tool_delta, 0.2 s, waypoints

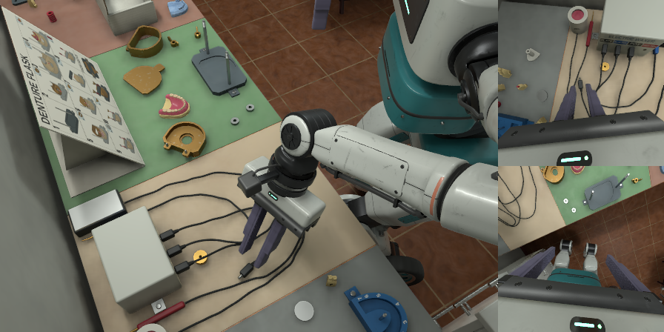R 119 459 666, 0 100 0, 6 0 100, 128. L -5 663 249, -30 90 -31, -72 0 70, 25. Camera 1501, -2 84 54, 100 2 0

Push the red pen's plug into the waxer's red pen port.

R500500500500500500500 L497498500501500500500
